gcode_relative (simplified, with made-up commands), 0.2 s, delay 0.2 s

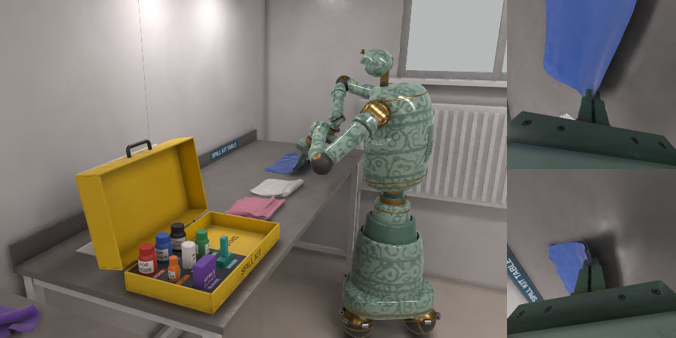R 429 -112 52, 48 0 -88, -88 1 -48, 2. L 430 181 51, 47 0 -88, -88 0 -47, 2. Base. Camera -260 2138 667, 41 -86 -30, -90 -43 -1

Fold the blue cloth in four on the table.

T1 G91 G1 X-10.6 Y0.1 Z-7.3 A0.0 B0.0 C0.0 S0.5
T2 G91 G1 X-10.6 Y0.2 Z-8.3 A0.4 B-0.1 C0.2 S0.0
